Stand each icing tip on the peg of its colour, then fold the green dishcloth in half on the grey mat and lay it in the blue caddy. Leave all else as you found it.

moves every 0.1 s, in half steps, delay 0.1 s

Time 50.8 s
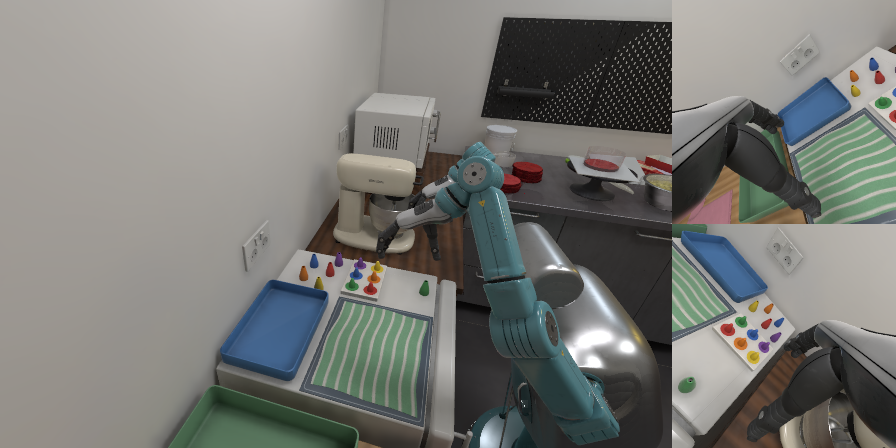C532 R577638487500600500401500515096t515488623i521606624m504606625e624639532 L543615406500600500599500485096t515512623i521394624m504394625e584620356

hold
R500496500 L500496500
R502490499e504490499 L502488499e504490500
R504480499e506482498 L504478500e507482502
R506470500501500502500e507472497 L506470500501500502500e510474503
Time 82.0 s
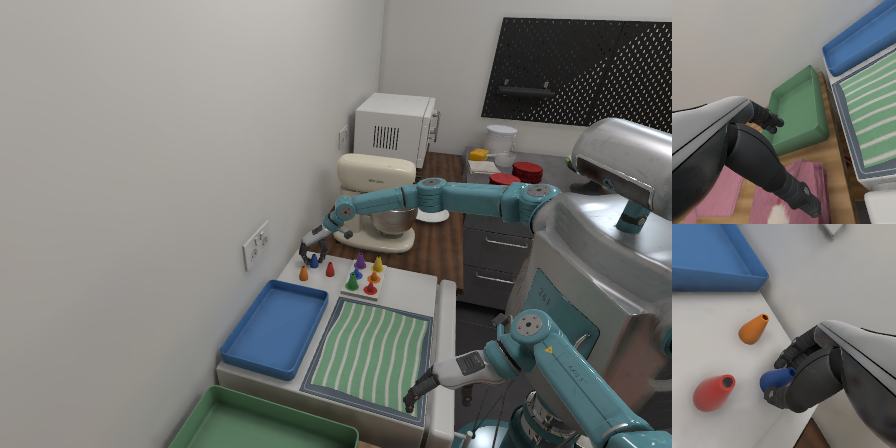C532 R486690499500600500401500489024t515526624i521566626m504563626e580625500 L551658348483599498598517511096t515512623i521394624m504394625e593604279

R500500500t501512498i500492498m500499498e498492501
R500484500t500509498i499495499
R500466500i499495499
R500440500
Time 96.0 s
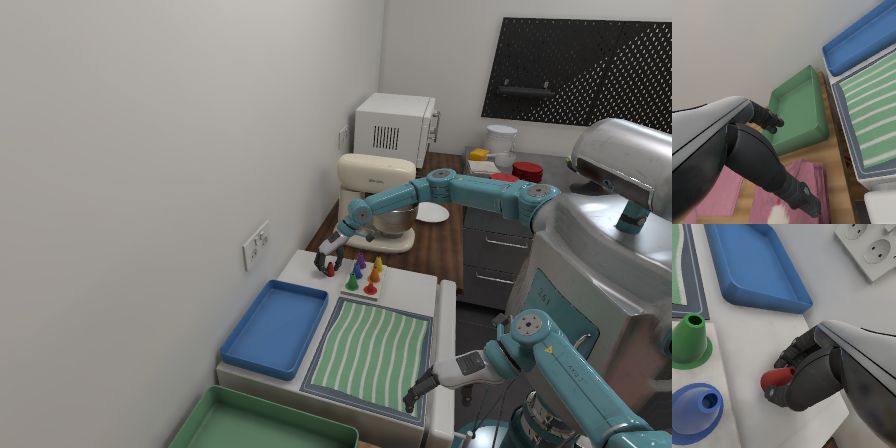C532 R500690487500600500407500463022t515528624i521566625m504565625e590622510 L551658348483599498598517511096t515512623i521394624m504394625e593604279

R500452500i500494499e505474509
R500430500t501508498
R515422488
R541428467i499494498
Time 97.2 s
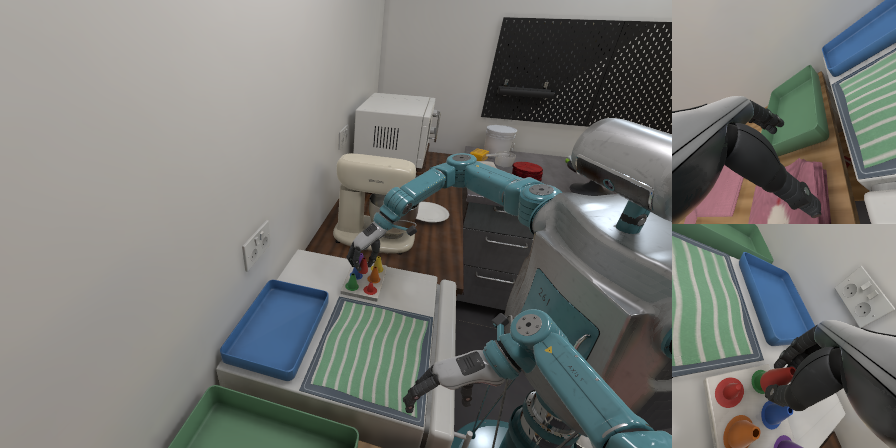C532 R529671465499600500407499463021t515529624i521565625m504564625e607613521 L551658348483599498598517511096t515512623i521394624m504394625e593604279

R518520487
R508512493
R501504497499500498500
hold
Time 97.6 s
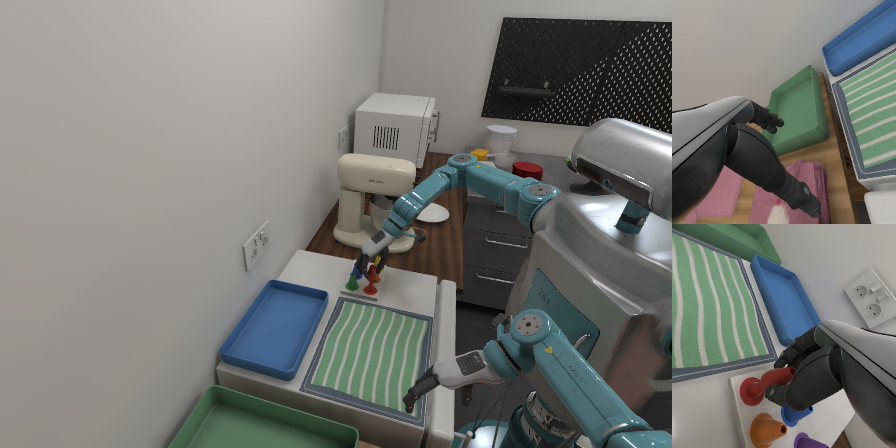C532 R532674463499600500407499463021t515529624i521565625m504564625e607613521 L551658348483599498598517511096t515512623i521394624m504394625e593604279

hold
R501516502
R501534502
R501544502
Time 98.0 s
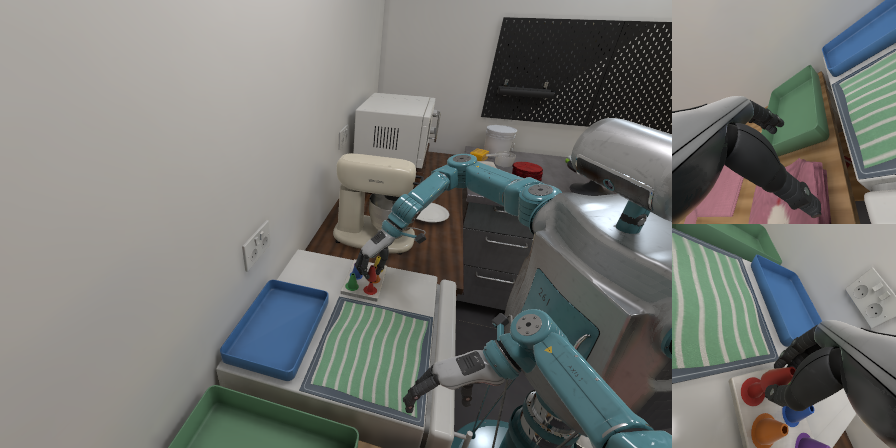C532 R532675463500600500407500463021t515529624i521565625m504565625e607613521 L551658348483599498598517511096t515512623i521394624m504394625e593604279

R500540500
R500532500
R500524500
R500518500
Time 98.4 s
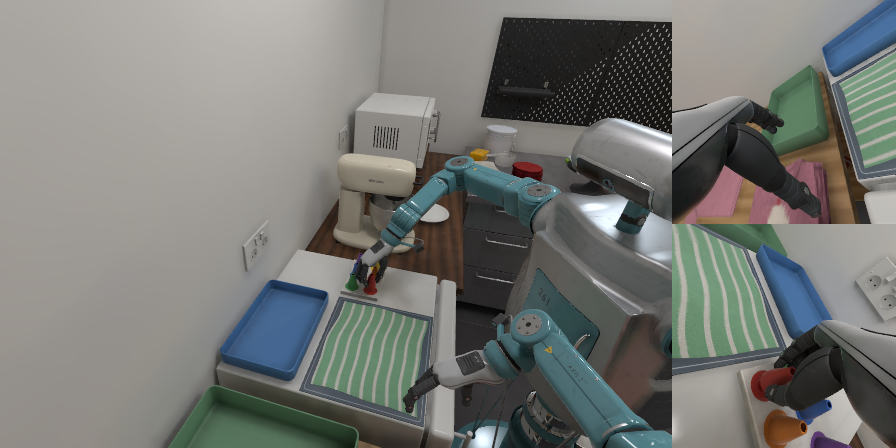C532 R532683463500600500407500463021t515529624i521565625m504565625e606616520 L551658348483599498598517511096t515512623i521394624m504394625e593604279

R500512500
hold
hold
hold
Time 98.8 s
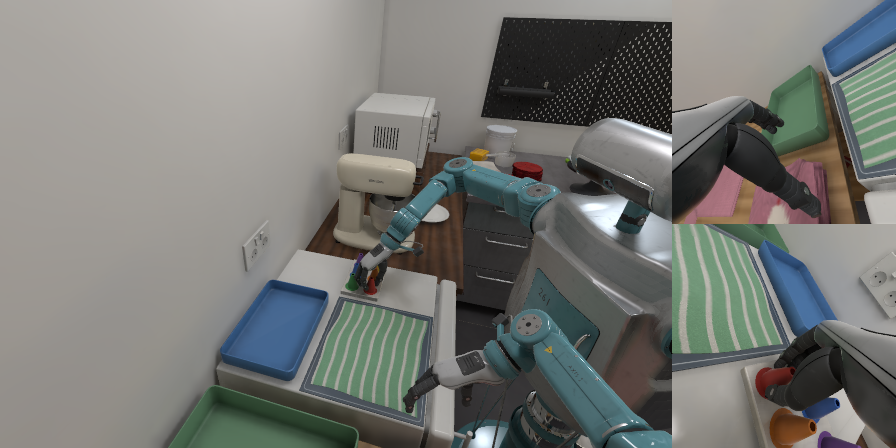C532 R532685463500600500407500463021t515529624i521565625m504565625e606616520 L551658348483599498598517511096t515512623i521394624m504394625e593604279

R500498500t500505499i500496499m500498500 L500504513500496500500t500495501i500505501m500506500
R500496500t499500500i500499500m500499500 L499508526502490499500t500489501i500511501m500511500
R499494503t500499500i500501500m500501500 L500512539501486497500t500489501i500512501m500512500
R499492503t500499500i500502500m500502500 L499514548501482497500t500488500i500512500m500512500
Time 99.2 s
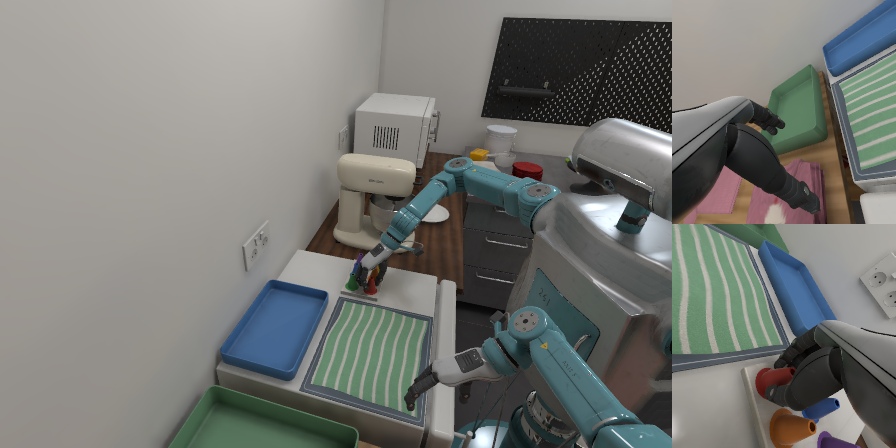C532 R532685463500600500407500463022t515528624i521566626m504565625e606616520 L551659350484599498598516515092t515507624i521400625m504399625e591605283

R500478500t500498500i500503500m500503500 L500516558501478497500t500488500i500511500m500512500
R499460498500498500500t500497500i500503500m500503500 L499518566502474495500t500497500i500501500m500501500e449512592
R495440491500490500500t500492500i500508500m500508500 L500522573502472495500t500487500i500507500m500505500e453506603
R486430480500478500500t501487500i500512500m500513500 L498522575502472495500t500496500i500504500m500504500e461512602
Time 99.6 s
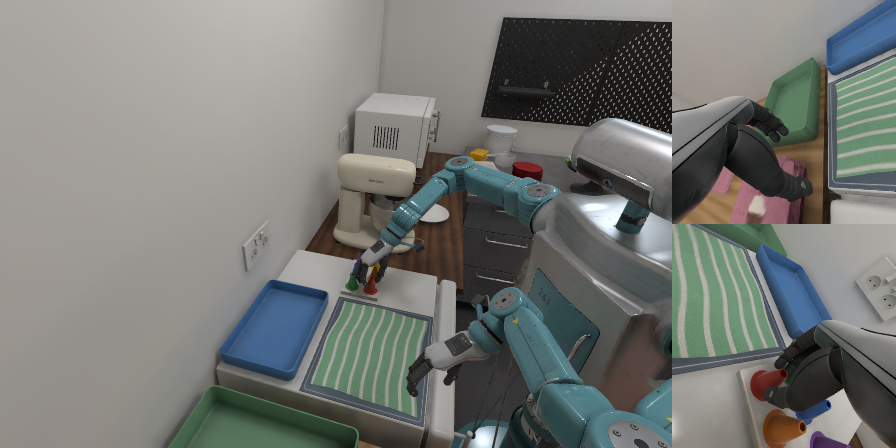C532 R532679463500600500407500462029t514525625i521569626m504568625e607614521 L551663364488599497594513532067t515494624i521412626m504411625e578608304

R468442448500466500500t501487500i500512500m500514500e454490481 L501522577503472497500i500504500m500505500e470524603
R448464419500458500500e422498463 L501522577503470497500t500496500i500502500e480530600
R438484404500454500500 L500522575502472495500t501485498i500509499m500504499e488528599
R437496400498454501500 L500522573502474495500t500498500i500502500m500502500e496526591
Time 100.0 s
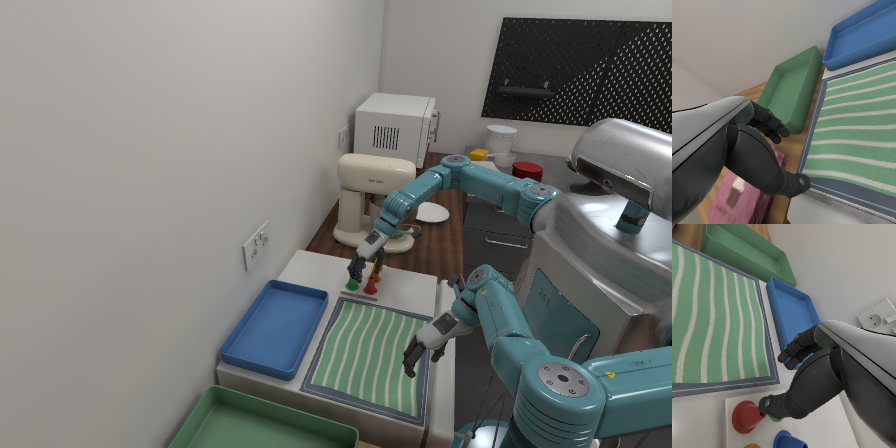C532 R526669453500600500417500444055t515512625i521581626m504582626e598613517 L551667378491599497587510549057t515488624i521417626m504416625e574612320

R436500398499454503500 L499520566503476497500t500505500i500498500m500501500
R437502400499454503500 L499518560503478497500
R444506408499458503500 L500518551503480497500m500499500
R451512420498462501500 L500520545503482497500
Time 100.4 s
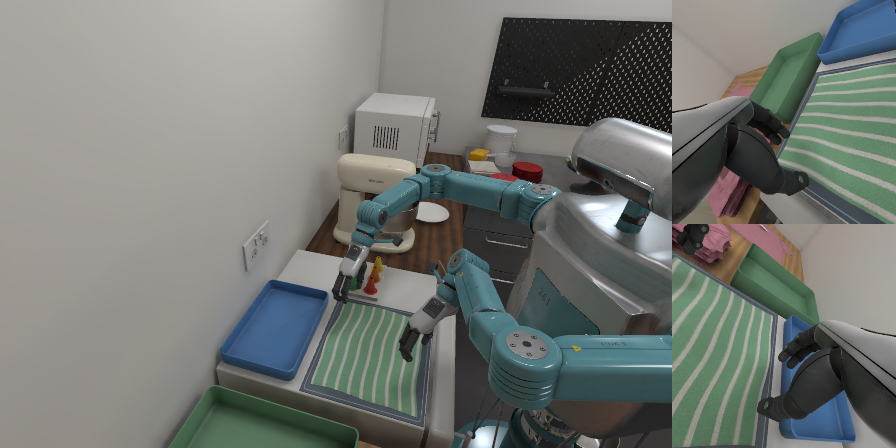C532 R512669430500600499444499417057t515511625i521582626m504583625e575617497 L551672393495600497575505565055t515488624i521418625m504418625e574618341

R462524438499468503500 L501522536501484497500
R470538456499472503500 L500524528502486499500
R483544477501484502500 L500526517502488499500
R492538490501494502500 L500522511502492499500
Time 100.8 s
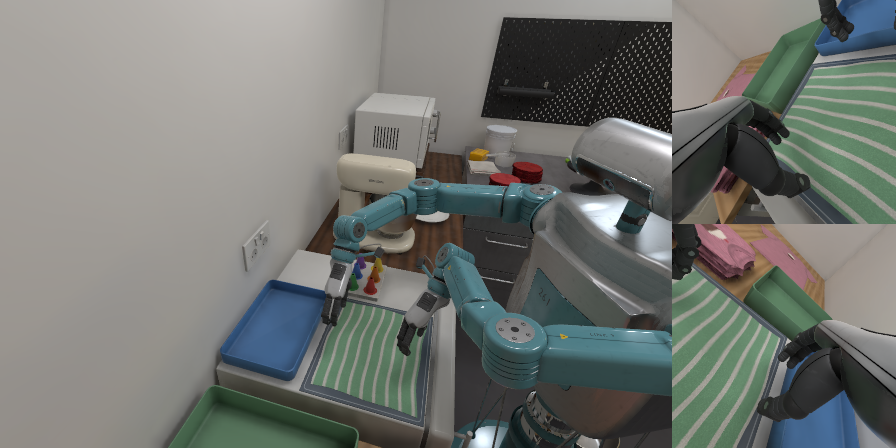C532 R505673418500600498462498408057t515511625i521582626m504583625e569621485 L551676400498600497568504573056t515489624i521417625m504417625e576621348

R497524497501498502500 L500514504
R500510500
hold
L500500500500498500500
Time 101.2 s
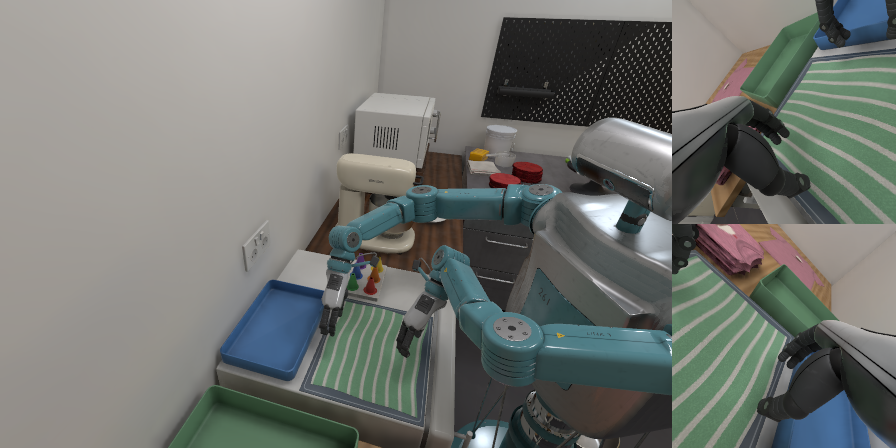C532 R504679417499600498465498406057t515511625i521582626m504583625e568624482 L551679401498600498565503576056t515489624i521417625m504417625e577624350

hold
L500500500500500500500
R500510500 L502510499
R500530500 L502530499
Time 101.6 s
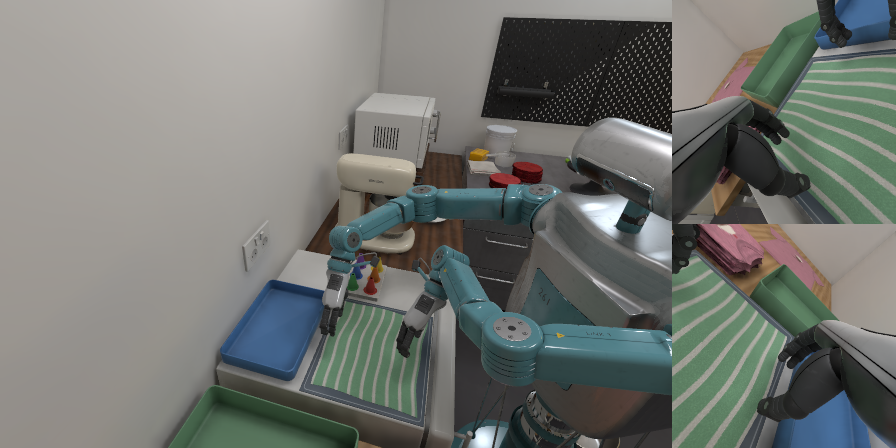C532 R504679417499600498465498406057t515511625i521582626m504583625e568624482 L551679401498600498565503576056t515489624i521417625m504417625e577624350

R502546499 L500546500
R501550497497500499500e501520491 L500550500
R499544498 L500542500502500499500e511538500
R500534500 L503532501e510536498
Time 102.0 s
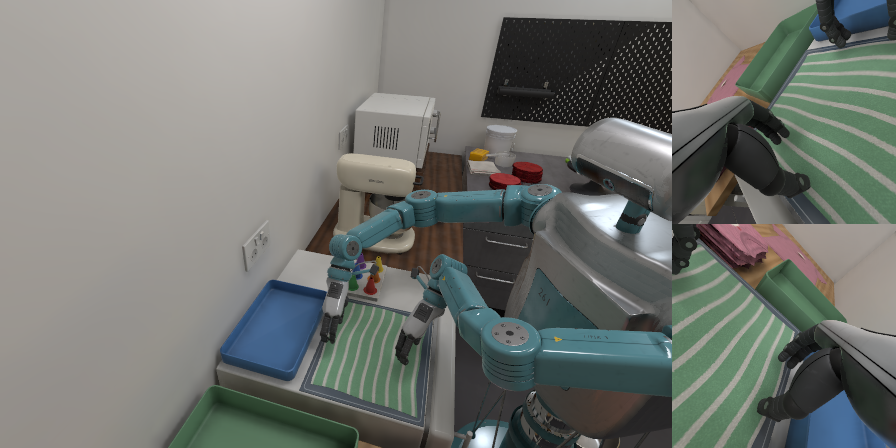C532 R504688417500600497465498406057t515511625i521582626m504583625e568628480 L551688401498600498565503576056t515489624i521417625m504417625e579630350

R500520500 L502522499e508524499
R500508500 Le504510500
hold
hold
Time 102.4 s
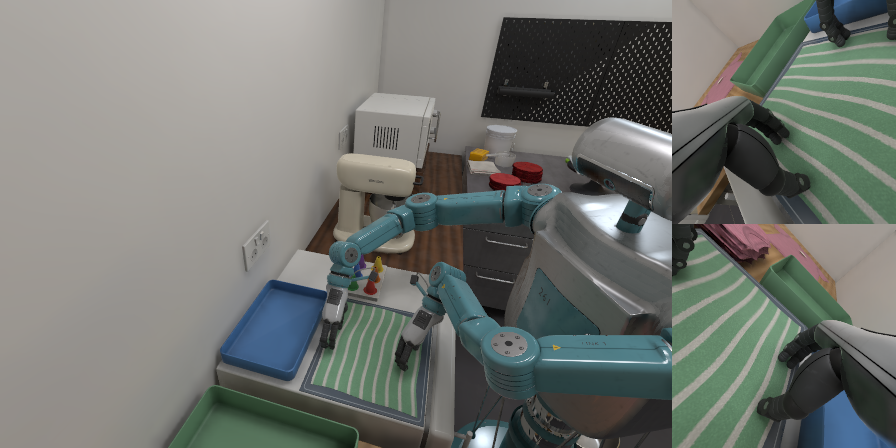C532 R504691417500600497465497406058t515510625i521582626m504583625e568629479 L552691401498600499565502576056t515489624i521417625m504417625e580633350

hold
R499506498t500504500i500498500m500497500 L499504498t500497500i500503500m500503500
R499506496t500506500i500495500m500495500 L498504494t500494500i500505500m500505500
R498506494t500506500m500495500 L497504493
R497506493t500501500i500495500m500495500 L496504491i500505500m500505500
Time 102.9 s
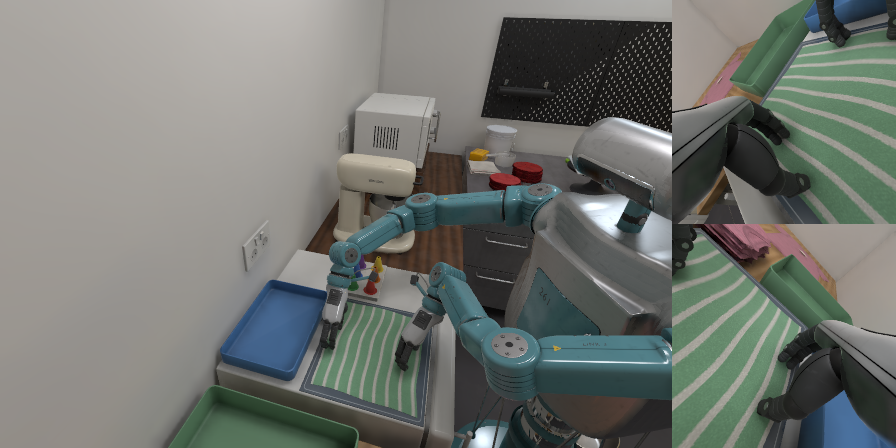C532 R504691417500600498465498406055t515510625i521579626m504580626e568629479 L552691401499600499565501576053t516489624i521421625m504420625e579633349

R496506491t500501500i500494500m500495500 L494504489t499499500i500505500m500505500
R496506491t500501500i500494500m500495500 L494504489i500505500m500505500
R496504491t500501500i500494500m500495500 L496504491t499499500i500505500m500505500
R496504491t500502500i500494500m500495500 L496504491t499498500i500505500m500505500
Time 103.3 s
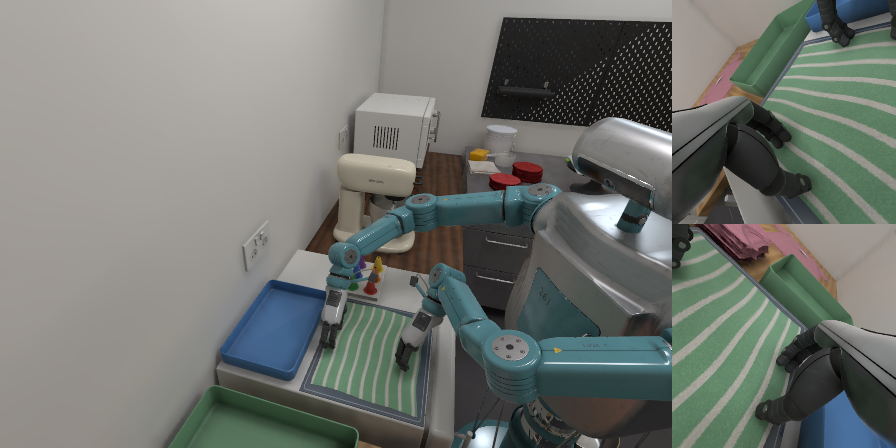C532 R503691415500600498465498406053t515505624i521573626m504574625e567629477 L551691399499600500565501576050t516492624i521427626m504426625e579633348

R496504491t500502500i500494500m500495500 L496504489t499498500i500506500m500505500
R497504493i500494500m500495500 L496504489i500506500m500505500
R497504493i500494500m500495500 L496504491t499498500i500506500m500505500
R499504492i500494500m500495500 L496504491i500506500m500505500
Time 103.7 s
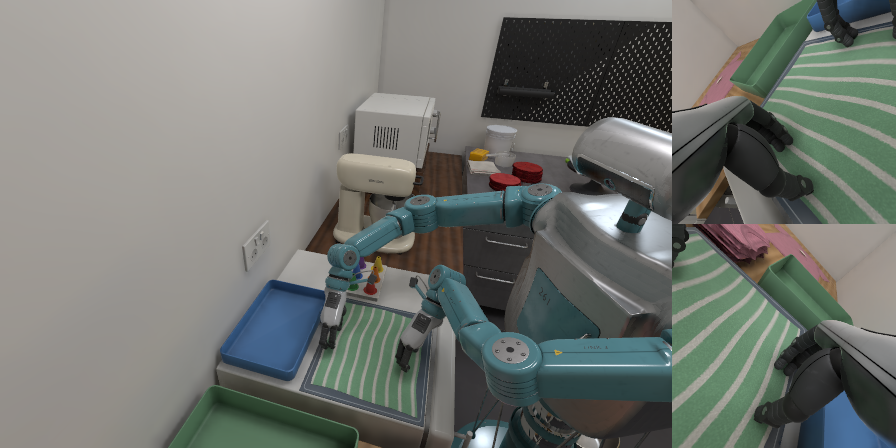C532 R503691414500600498465498406049t515503624i521566626m504568625e567629476 L550691398498600500565501576046t517494624i521433626m504432625e579633347

R499504492i500493499m500495500 L498504490i500506500m500505500
R497504493500500500500i500493499m500495500 L498504490i500506500m500505500
R497504493i500493500m500495500 L498504490i500506500m500505500
R497504493m500495500 L498504490i500507499m500505500
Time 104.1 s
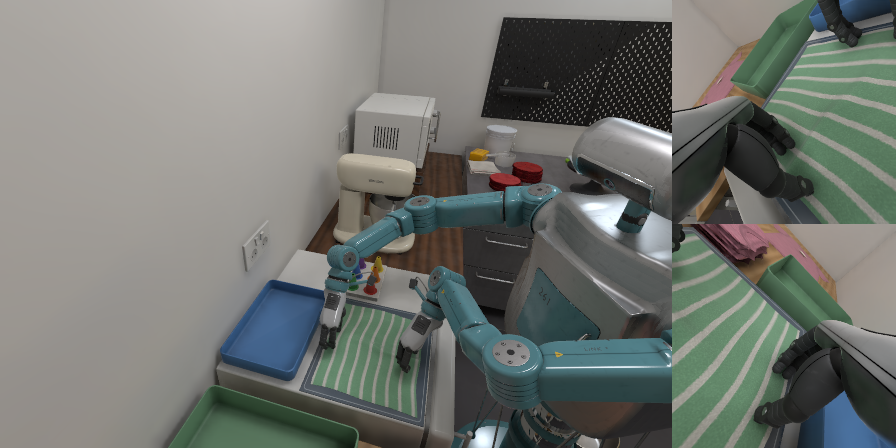C532 R502691412500600498465498406044t515503624i521559625m504563625e567630475 L550691397498600499565502576041t516494624i521439626m504438625e579633346

R498504494i500495500m500495500 L499504492i500507499m500505500
R500504494i500494500m500495500 L499504492i500506500m500505500
R497504493i500494499m500494499 L496504491i500505500m500505500
R497504493i500494499m500494500 L496504491i500505499m500505500
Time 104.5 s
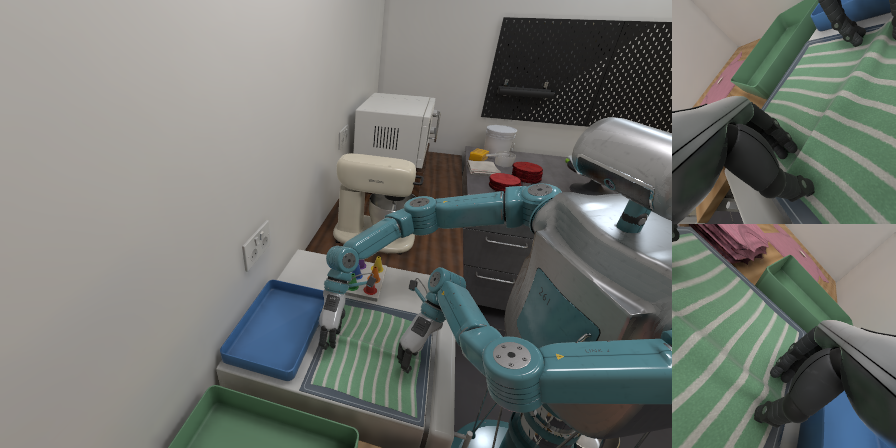C532 R502691411499600498465498406036t515504624i521552626m504557626e566630473 L549691395498600499565502576034t517495624i521447626m504444625e578633344

R497504493t500503500m500495500 L498504490i500505499m500505500
R499504492m500495500 L498504490m500505500
R500504494m500495500 L498504490m500505500
R498504494t500512500i499498499m501498499 L499504492t499487500i499503499m500501499
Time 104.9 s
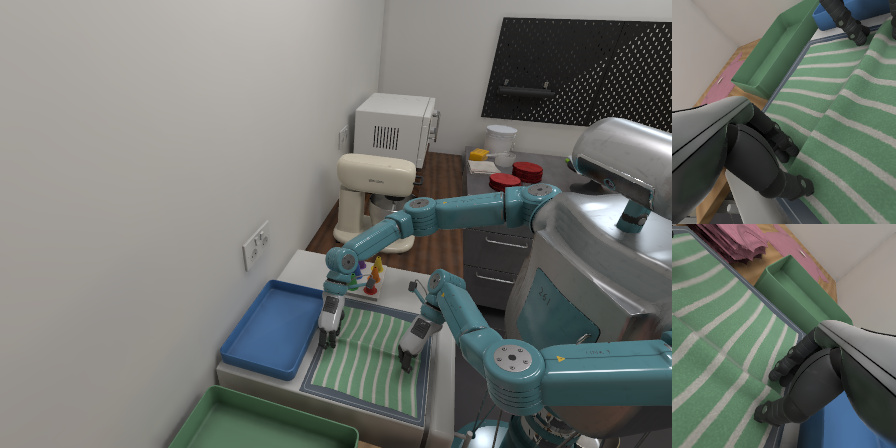C532 R501691410499600498465498406030t515504624i521547625m504551625e566630472 L549691394498600499565502576029t517495624i522452625m504450625e578633343

R497504493t501525498i498491496m501495497 L499504492t500473497i498510495m500504497
Rt502536495i498484492m501492496 L496504491t501462493i497517491m500508495
R498506494t502537492i498484491m501490495 Lt501464491i498516491m501510495
Rt502526493i499490494m501492497 Lt501475492i499510494m501507497
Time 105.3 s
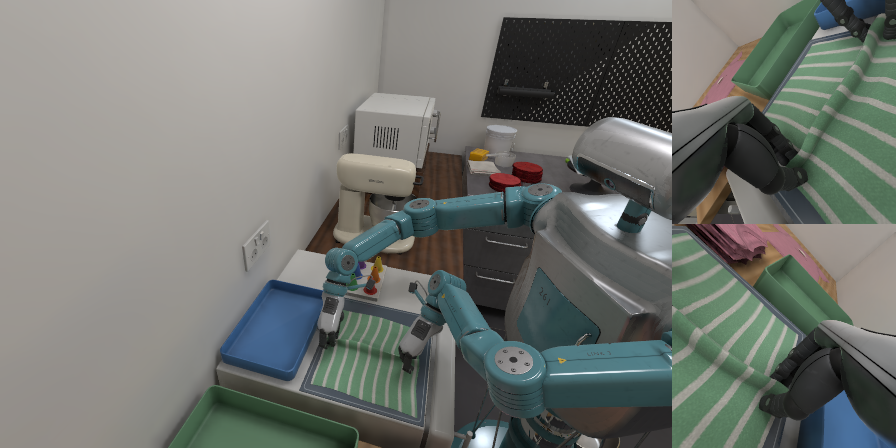C532 R501691409500600498465498406005t516521623i519539621m505545623e565630471 L549691393498600499565502576002t516476623i520461621m504456622e578633342

Rt502525493 Lt502475492m501504499
Rt502526492 Lt502474492
Rt502527492 Lt502473492
hold
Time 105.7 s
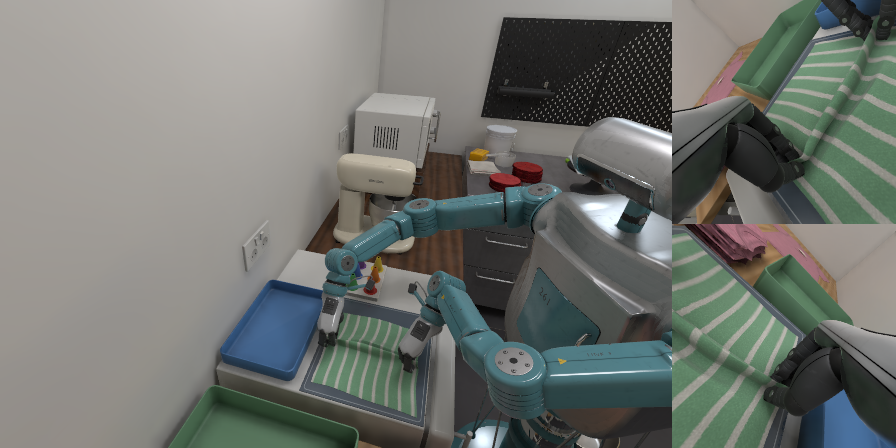C532 R501691409500600498465498406000t516525623i520540621m504540621e565630471 L549691393498600499565502576000t516474623i520459622m505460622e578633342

Lt502473491
Rt502527491
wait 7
R499496496 L499494498
R499484496t502522493i499491495m501499499 L499482498t501478493i499510495m500502499
R499464498t501519495i499493496m501500500 L500464500t501481495i499508496m500501500
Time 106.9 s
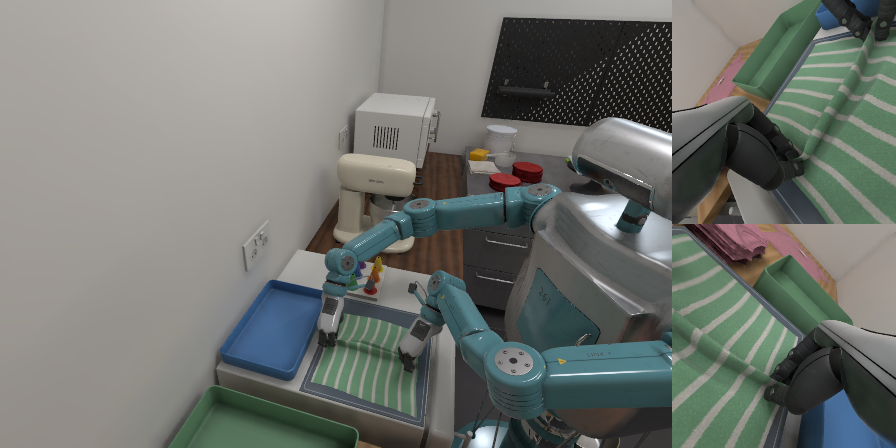C532 R501690408500600498465498406000t516526624i520540622m505540622e565629471 L548690392498600499565502576000t517473623i520459622m504460622e578633341

R501448502t501516496i499494497 L502450499t500484495i499507496m501500500
R501438508498506501500t501514496i499495497m499500500 L500438496498506501500t500484496i499506497e486460490
R502434512499512503500t501513497i499495498 L498436488498512501500t500486497i499505498m501500500e482446481
R508440521499522503500t501512497i498496498m499500500 L492440479497522503500t500487497i498504498e485446465
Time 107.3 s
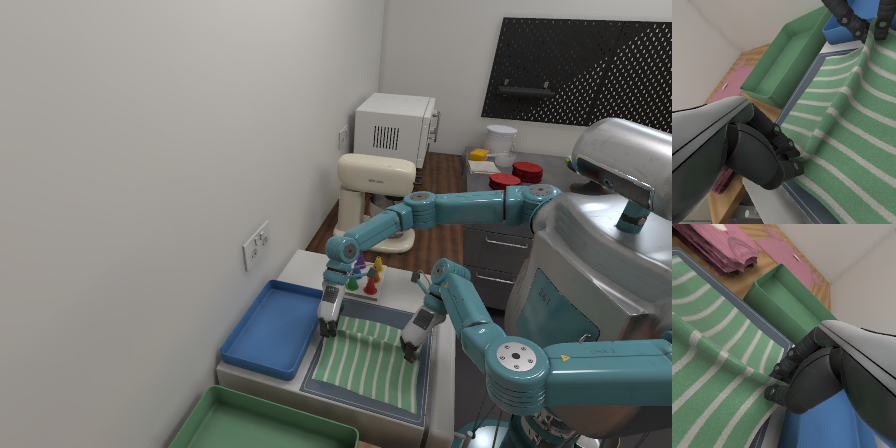C532 R501680409499600497462497407000t515527623i522541622m505542623e565625474 L548680392498600498567503574000t516473624i522459622m505458623e576628340

R512448526497530503500t501511498i498497499 L488446474498530505500t500488497m499501500e488452451
R517452528495532504500t501510498i499495498e522462558 L486450469498534505500e490440444
R518452525495534504500 L481454467498536505500t500488497e493422443
R519452523495534504500 L478452465498536505500m500501499e500418442
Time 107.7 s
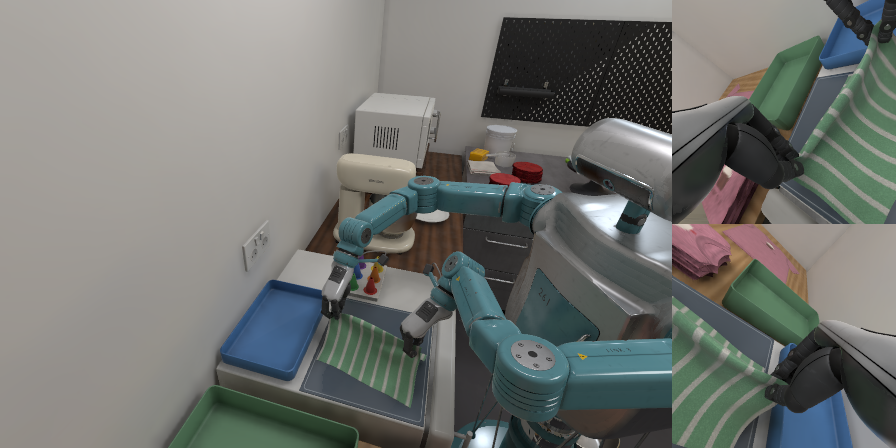C532 R503669414495600496444494417000t515528624i520543623m504543623e568618485 L546669386494600498581506558000t516473624i519458622m504458624e573617331

R522454518495534504500i500495498 L477452466498534505500t500489497e505436440
R523454515496534506500t501509498 L475452467498534505500e510456434
R523454511496534506500 L472454466498536505500e514464435
R524454508495534504500 L470454466498536505500e519464431
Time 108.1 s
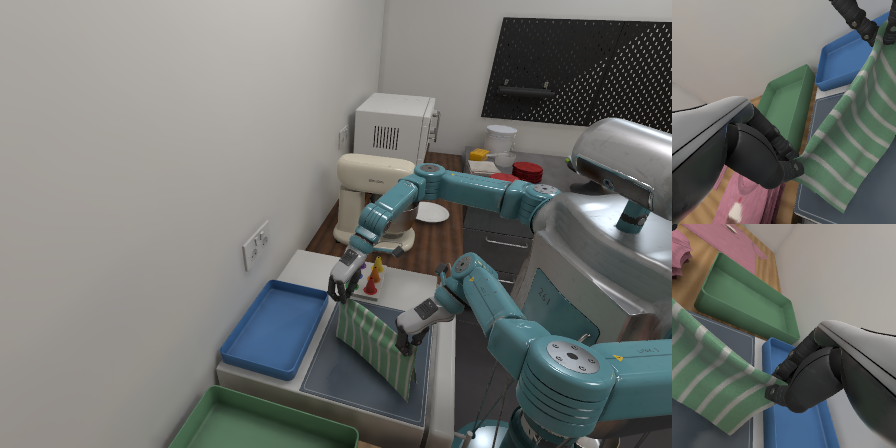C532 R508658418489599494424488436000t515528624i520542623m504543623e574611496 L540657378488599498594511532000t516473624i519459622m504458623e575601315

R525454503495534504500 L468454467498534507500e521480432
R525456499495534504500 L466456466498534507500e524488433
R526456495495536504500 L463458465498536505500e527492434
R526458490495536504500 L461458465498536505500e530486437
